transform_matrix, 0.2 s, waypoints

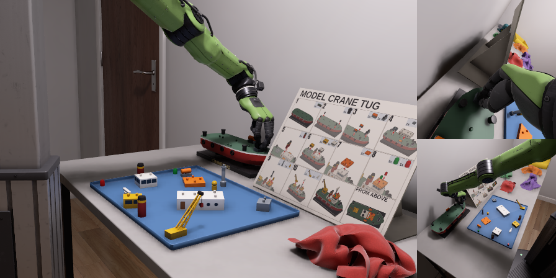R 328 -629 94, -1 1 -100, -91 -41 1, 7, tips 17 34 124, 22 55 125, 10 58 126, -10 43 56. Base. Camera -961 -316 397, 97 -12 -22, -12 -99 2
matrix: 0.411 -0.911 -0.014 0.328 -0.911 -0.411 0.007 -0.629 -0.012 0.010 -1.000 0.094; gripper: 0.007; thumb: 0.017 0.034 0.124; index: 0.022 0.055 0.125; middle: 0.010 0.058 0.126; ring: -0.010 0.043 0.056
base: 0.000 0.000 0.000

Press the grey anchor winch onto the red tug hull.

matrix: 0.412 -0.911 -0.009 0.328 -0.911 -0.412 0.007 -0.629 -0.010 0.006 -1.000 0.093; gripper: 0.000; thumb: 0.018 0.054 0.117; index: 0.022 0.048 0.121; middle: 0.007 0.048 0.121
